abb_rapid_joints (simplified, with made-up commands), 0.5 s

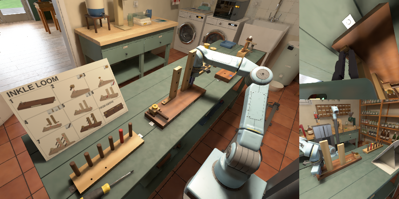R joints 74 53 91 88 -88 112 -85, 506 -237 53, -1 3 -100, -90 43 2, 9. Torso joints 275. Camera 140 576 601, 51 -57 -65, -72 -70 5
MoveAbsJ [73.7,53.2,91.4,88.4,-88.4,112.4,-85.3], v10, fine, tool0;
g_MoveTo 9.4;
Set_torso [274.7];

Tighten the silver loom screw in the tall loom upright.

MoveAbsJ [73.1,52.3,90.0,87.8,-86.9,111.6,-28.8], v20, fine, tool0;
g_MoveTo 0.0;
